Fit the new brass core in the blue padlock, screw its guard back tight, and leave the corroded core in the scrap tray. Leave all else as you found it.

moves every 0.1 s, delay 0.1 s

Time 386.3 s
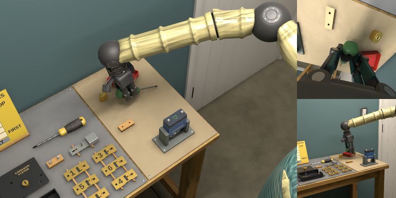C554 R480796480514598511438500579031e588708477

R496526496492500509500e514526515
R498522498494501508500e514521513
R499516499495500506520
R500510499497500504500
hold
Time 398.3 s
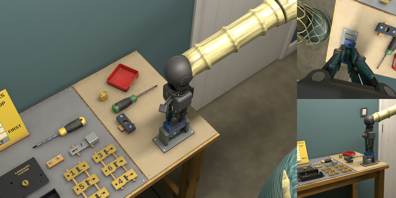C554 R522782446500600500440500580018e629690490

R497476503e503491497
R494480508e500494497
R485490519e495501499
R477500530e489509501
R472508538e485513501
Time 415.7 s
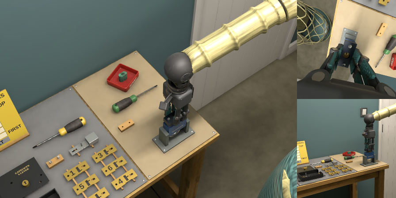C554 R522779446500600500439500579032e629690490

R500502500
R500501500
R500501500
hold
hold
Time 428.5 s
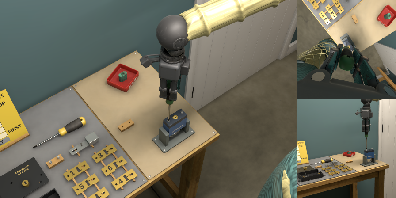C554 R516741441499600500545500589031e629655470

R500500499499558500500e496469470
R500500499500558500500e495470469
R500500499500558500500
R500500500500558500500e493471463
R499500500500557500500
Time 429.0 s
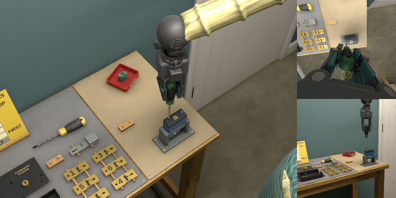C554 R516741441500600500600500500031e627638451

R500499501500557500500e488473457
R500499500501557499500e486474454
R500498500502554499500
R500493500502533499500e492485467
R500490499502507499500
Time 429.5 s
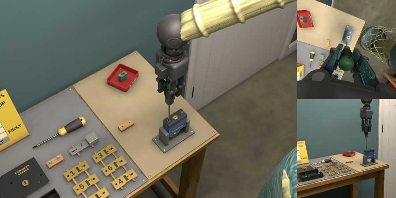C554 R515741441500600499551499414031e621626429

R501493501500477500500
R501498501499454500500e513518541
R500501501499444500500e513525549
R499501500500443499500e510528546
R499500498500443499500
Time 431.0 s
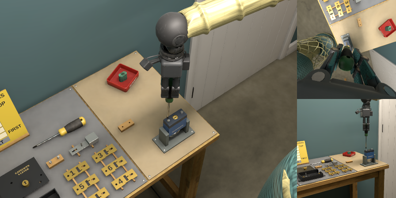C554 R515738441500600500489500599031e629666478

R499500499499446500500
R500500500499446500500e496528514
R500500500500447500500e495527513
R499501499500448499500
R499500499500448499500e494523509
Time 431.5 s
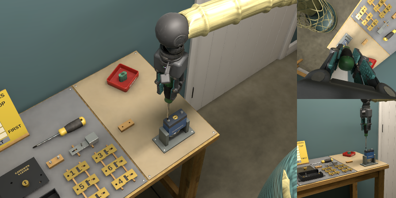C554 R515738441500600500405500532031e626683487

R499500499500448500500
R500501499499448500500e495524508
R500500499499453500500e495522507
R500500500500470500500
R500499500500487500500
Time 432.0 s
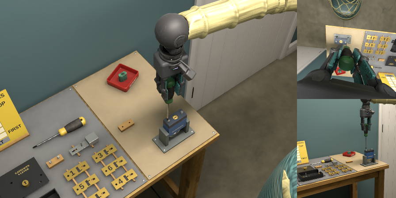C554 R515738441500600500414500448031e624694490

hold
hold
hold
R501502501
R503504503
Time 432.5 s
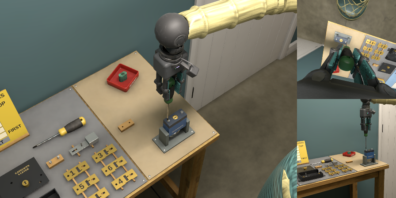C554 R515739441500600500421500439031e624695491

R503506502e500506502
R501507501500503500500e500505502
R500505500500522500500e501494498
R500502499500543500500e505485496
R500502499501551500500e504481494
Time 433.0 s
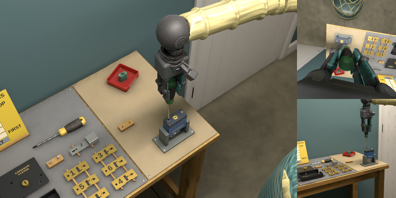C554 R516741442500600500405500468031e625692490

R500502499500553500500
R500502500500553500500e505477491
R500502500500553500500e504479491
R500502500500553500500e503477490
R500502500500553500500e502475488
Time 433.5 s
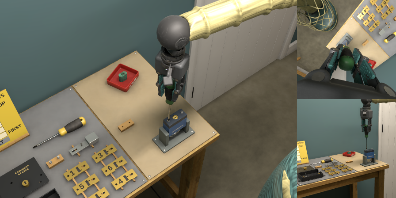C554 R516741441500600500422500563031e628680486

R500502500501553500500e502474486
R500502500501554499500
R499502500500555499500e500471483
R500501500501555499500e500473482
R500501500501555500500
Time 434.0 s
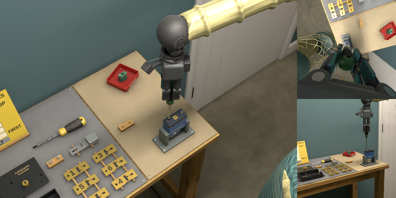C554 R516741441500600500504500600031e629668479

R500501500501555500500e499469477
R500501500501556499500
R500501500500556499500e497469472
R500501500500557500500e497471471
R500500500501557500500e495469467
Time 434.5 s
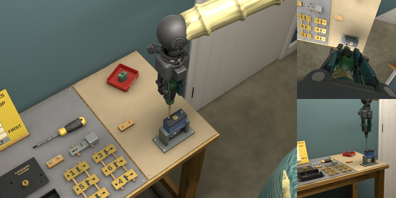C554 R516741441500600499589501545031e629651466

R500500500501558499500
R500500500501558499500e491469460
R500500500501558499500
R500500501501558499500e488473455
R500499500501555499500
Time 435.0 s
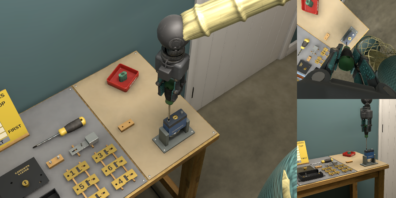C554 R516741441499600499580500440031e626635446

R500494500501535499500e492483469
R501490499501510499500e500493489
R501493500501480500500e507506515
R500498501500455500500e511518536
R500500501499444499500e511526545
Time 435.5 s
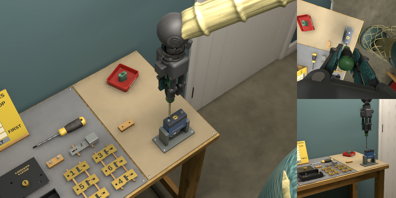C554 R516739441500600501567500426031e624629436

R499500501499443500500
R499500500499443500500e509530541
R500500499500443500500e506532540
R500501500500443500500
R500501500499443499500e503532532
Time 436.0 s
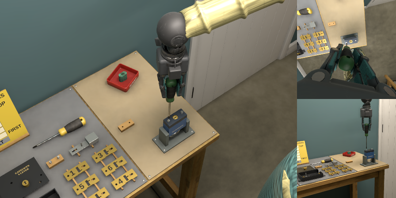C554 R516738441500600500596500526031e629644459

R499500499499443499500e501534531
R499500499500443500500e500533528
R500500500500444500500
R500501499500445499500e498530522
R499501499500445499500
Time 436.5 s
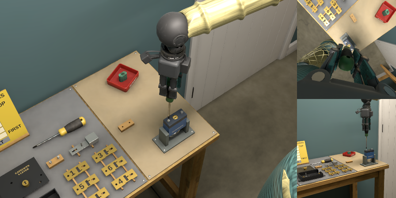C554 R516738442500600500512500599031e629665477

R499501500499446500500e497530518
R500500500499447500500e498530517
R500500500500447500500e497527514
R500500499500447500500e496525512
R500500498500448499500e495525511
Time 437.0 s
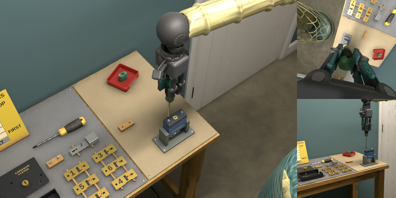C554 R516738442500600500428500569031e628677484

R500500500500448499500
R499500500499448500500e495523509
R499500499499448500500e495524509
R500500500500448500500e493523507
R500500499500450500500e495521506
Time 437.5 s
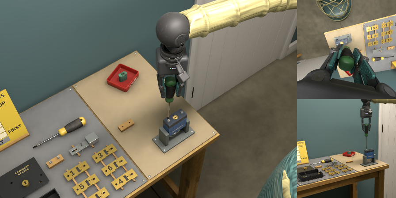C554 R516738442500600500405500468031e625693490

R500500499500466500500
R500500499500485499500
R500500499500495500500
hold
R500500500500500500500
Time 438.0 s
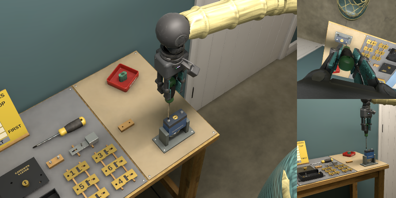C554 R516739442500600500421500439031e624696491

hold
hold
R500500500
R501502500
R501505499e499506502
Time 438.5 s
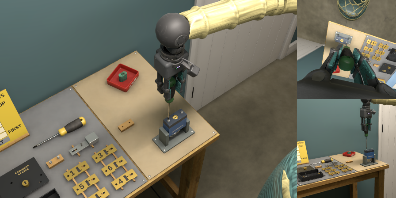C554 R516739442500600500421500439031e624696491

R500507499500502500500
R500505500500520500500
R500502500500541500500e505485496
R501501499500551500500e505483495
R500501499500552500500e504481494
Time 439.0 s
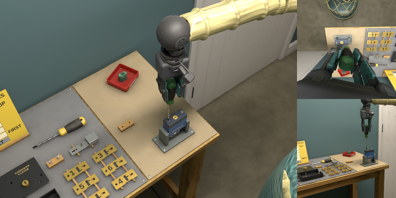C554 R516741442500600500403500476031e625694491

R500501500500553500500
R500501500500553500500e504476491
R500501500501553500500e503478491
R500501500501552499500
R500501500500552499500e502475487
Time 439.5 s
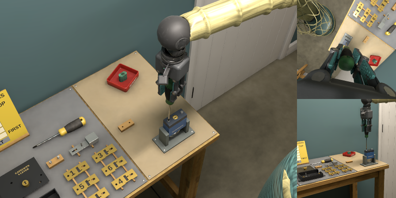C554 R516741441500600500435500576031e628679485

R500501500500553500500e502476487
R500501500500553500500e501475485
R500501500500553499500e501473483
R500501500501554499500e500471481
R500500500501555499500e499470479
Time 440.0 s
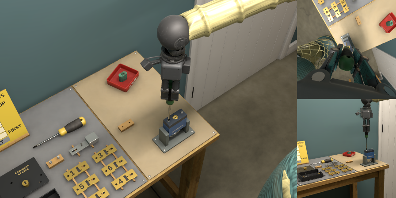C554 R516741441499600499521501598031e630668479

R500500500500555499500
R500500500500556499500e498469474
R500500499501557499500e497470473
R500500500501557499500
R500500500501557499500e494467465
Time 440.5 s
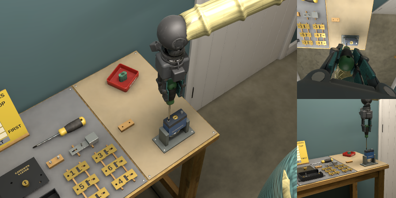C554 R516741441499600499598501518031e629647462

R500499500501558499500e493469463
R500499500501558499500e491469460
R500499500501557499500e489471457
R501499500501557499500e488473455
R501495500501541499500
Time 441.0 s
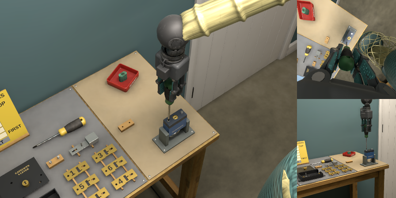C554 R516741441500600499569499427031e626635446

R501490499
R500491500501485500500e506503509
R500496501500459500500e510518534
R500500501499446500500e511526544
R500501501499443500500e509530543
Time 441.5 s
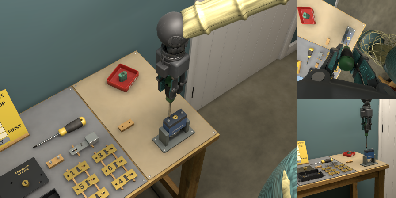C554 R516738442500600500585500448031e627636448

R500500499500443500500e507531540
R499500499500443500500
R499501500500443499500e503532534
R500501500500443499500
R500501500499444499500e501532529
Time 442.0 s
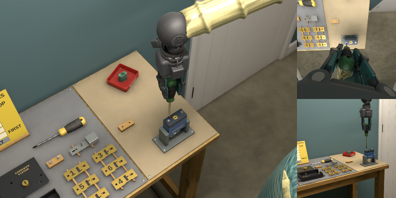C554 R516739442500600500591500542031e630649464

R500500499499445500500e500533527
R500500499499445500500e499531523
R500500499500445500500e498529520
R500500499500446500500e497529518
R500501499500446499500e496529517
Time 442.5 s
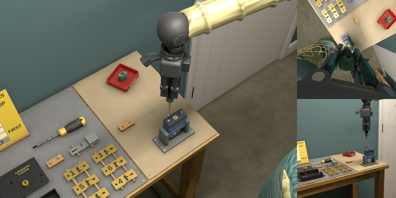C554 R516738442500600500508500600031e630666478

R500501500500446499500
R499500500500447500500e496525513
R499500499499447500500e496528513
R500500500499448500500e495526511
R500500500500448500500e495524510
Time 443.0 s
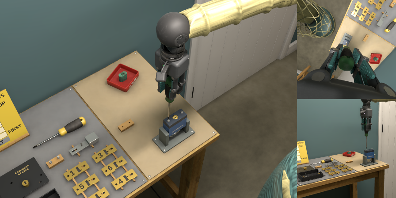C554 R516739442500600499414500550031e627684487

R500500499500448500500e496523509
R500500499500448499500e494522507
R500500500500448499500e494523507
R500500499500448500500
R500500499500460500500e496515504
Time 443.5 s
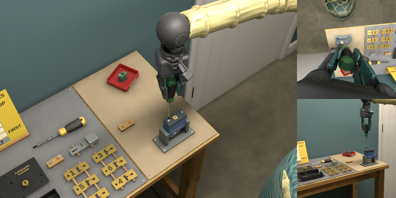C554 R516738442500600500407500464031e625694491

R500500499500480500500
R499500500500493500500
hold
hold
R500500499
R500502499
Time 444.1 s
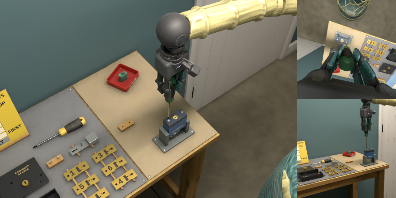C554 R516739442500600500421500439031e624699492

R500504499
R501506499
R501507499500504500500
R500505500500522500500e502496499
R500502500500542500500e502487496
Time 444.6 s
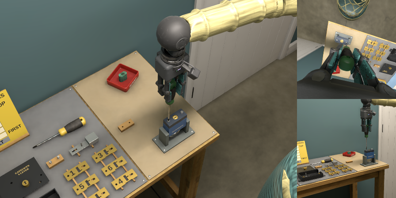C554 R516741441500600500419500441031e624699492

R500502500500551500500e504482495
R500502500500553500500e504478493
R500502500500553500500e504478492
R500502500500553500500e503479492
R500502500501553499500e503477491
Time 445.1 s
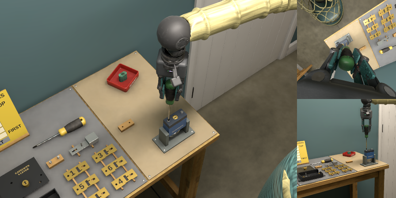C554 R516741441499600500407500536031e627687488

R500502500500553499500
R500502500500553499500e503474488
R500502500501553499500e502476488
R500502500501553499500
R501501500500553499500e502473484
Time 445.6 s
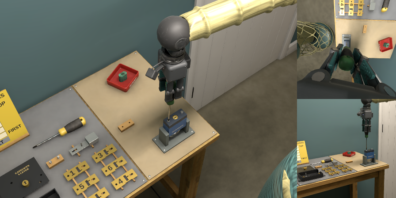C554 R516741441499600500472500596031e628676484

R501501500500555499500e501473483
R501501500500555499500e500471481
R500501500501555499500e499470479
R500501500501555499500
R500501500500555499500e497469473
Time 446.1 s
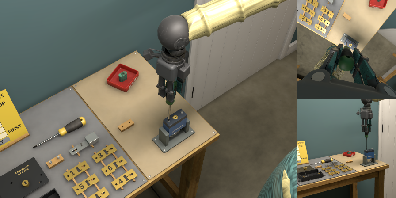C554 R516741441499600500568501573031e630660474

R500501500501556499500e496470472
R500500500501557499500
R500500500501558499500e493467464
R500500500501558499500e492469462
R500500500501558499500e490470459
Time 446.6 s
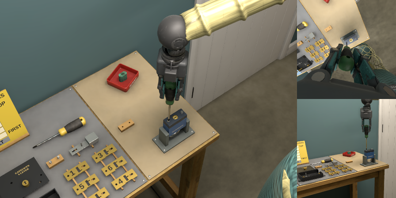C554 R516742441499600499593501463031e628640454

R501499500501557499500
R501496500501540499500e492479467
R501491500
R500491500500485499500
R500496500500459500500e509519531
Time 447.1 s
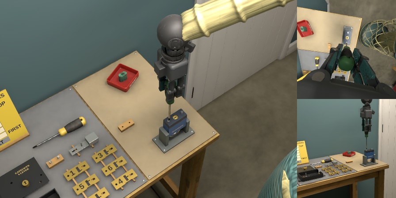C554 R516740441500600500549500413031e625631441

R500500501500446500500e510528542
R500500501499443500500e508531542
R499500499499443500500e506532538
R499501499500443500500e503532535
R500500500500443499500e502532532
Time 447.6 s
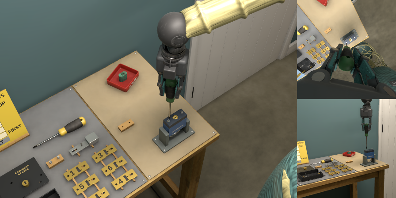C554 R516739441500600500600500500031e630649464

R500500500500443499500e501532529
R500501499499443500500
R500500499499444500500e499531523
R500500499500445499500e497531522
R499501500500446499500e496529519
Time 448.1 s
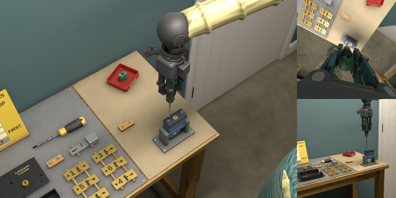C554 R516739441500600500547500588031e630666478

R499501499500446500500e497528517
R500501499500446500500e497528515
R501500499500446500500e496527514
R500500500499447499500e496526513
R499500500499448499500e495525511
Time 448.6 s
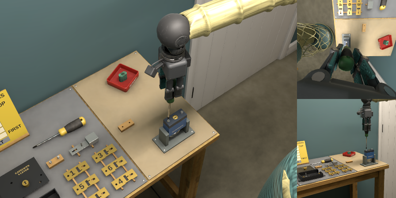C554 R516739441500600500448500585031e628681486

R499500499500448500500e495524509
R500500499500448500500e495523508
R500500499500448500500e495522508
R500500500500448500500e495521507
R500500499500448499500e494521506
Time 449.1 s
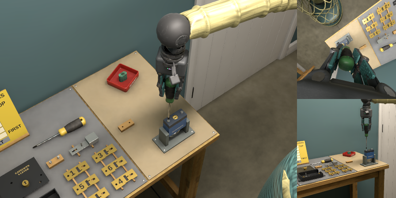C554 R516739441500600500401500513031e626691490

R500500499500448499500e494521505
R499500499499460500500
R500500500499480500500
R500500500500493500500
R500500499
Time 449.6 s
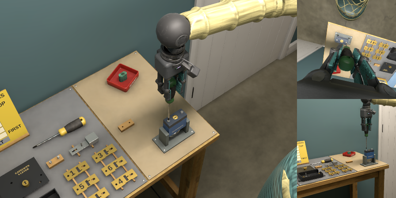C554 R516739442500600500421500439031e623700492

hold
hold
hold
R500501501
R500503501
R500506500
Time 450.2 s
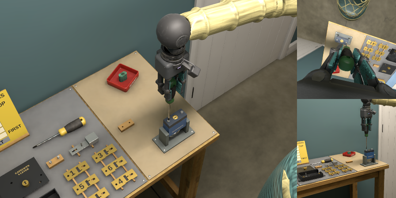C554 R516739442500600500421500439031e623700492

R500507500500503500500e499506502
R500505500500522500500e501498500
R500502500500542500500e504486497
R500502499500551500500e505482495
R500502499501553500500e505480494
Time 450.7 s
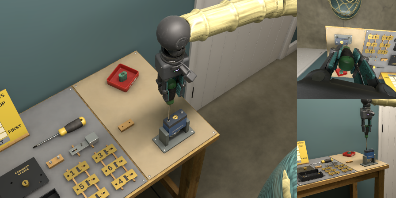C554 R516741442500600500405500467031e624698492

R500502500501553500500e503479493
R500502500500553500500
R500502500500553500500e504477492
R500502500501553500500e503479491
R500502500501552499500
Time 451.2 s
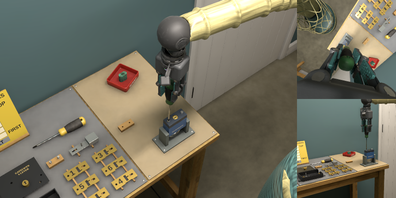C554 R516741441499600500422500563031e627686488

R500502500500552499500e502475488
R500502500501553500500e502476488
R500502500500554499500
R500502501500554499500e501472484
R501501500501554499500e501473483
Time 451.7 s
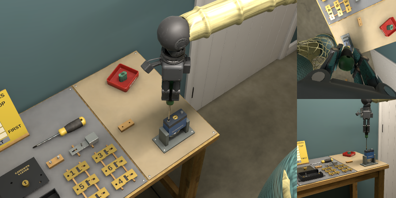C554 R516741441499600499512501599031e629672482

R501501500501555499500e500471480
R501501500501555499500e499469477
R500501500501555499500e497468475
R500501500501556499500e496467472
R500501500501557499500e495467469
